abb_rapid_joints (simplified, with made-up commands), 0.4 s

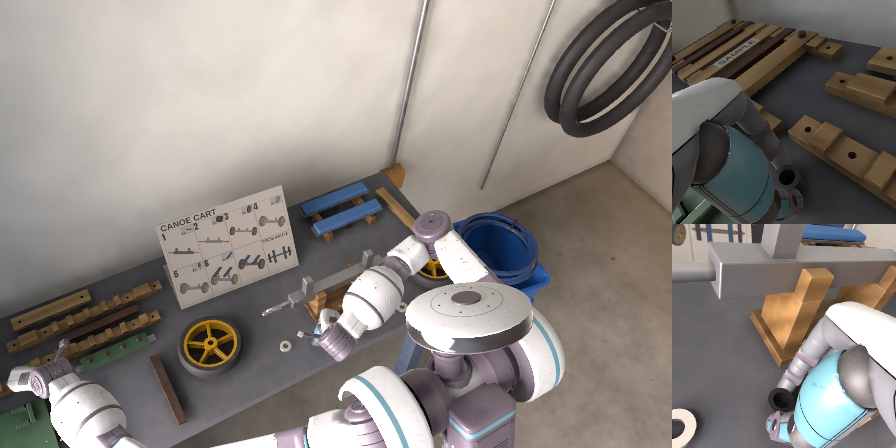R joints 97 17 -109 124 37 -109 160, 514 69 23, 19 19 -96, 70 -71 0, 9, tips 21 37 153, 23 78 155, 9 54 83. L joints 63 65 -41 55 51 -46 59, 759 854 23, 23 -13 -96, -49 -87 0, 10, tips 22 -36 153, 24 -78 155, 9 -55 84. Torso joints 480. Base. Camera -267 619 1758, 51 -37 -77, -51 -86 8
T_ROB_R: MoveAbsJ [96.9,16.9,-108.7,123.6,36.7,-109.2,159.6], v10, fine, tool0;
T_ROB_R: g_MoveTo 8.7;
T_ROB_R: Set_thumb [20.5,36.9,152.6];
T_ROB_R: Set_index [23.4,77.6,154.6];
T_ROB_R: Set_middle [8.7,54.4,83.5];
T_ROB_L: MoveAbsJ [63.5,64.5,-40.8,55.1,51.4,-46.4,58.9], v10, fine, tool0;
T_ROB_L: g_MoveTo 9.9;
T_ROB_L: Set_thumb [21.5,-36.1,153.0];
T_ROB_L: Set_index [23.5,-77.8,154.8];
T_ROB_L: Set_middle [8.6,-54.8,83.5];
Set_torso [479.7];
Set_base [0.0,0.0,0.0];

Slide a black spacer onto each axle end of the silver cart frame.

T_ROB_R: MoveAbsJ [98.8,23.7,-102.7,129.4,42.7,-107.4,160.3], v150, fine, tool0;
T_ROB_R: g_MoveTo 0.0;
T_ROB_R: Set_thumb [23.2,52.6,148.1];
T_ROB_R: Set_index [26.1,60.6,149.5];
T_ROB_R: Set_middle [8.7,54.4,80.1];
T_ROB_L: MoveAbsJ [62.3,68.6,-39.3,63.7,55.2,-53.2,62.8], v150, fine, tool0;
T_ROB_L: g_MoveTo 0.0;
T_ROB_L: Set_thumb [23.4,-53.8,148.2];
T_ROB_L: Set_index [25.7,-60.7,149.6];
T_ROB_L: Set_middle [8.7,-55.8,79.2];
Set_base [0.0,0.1,0.0];
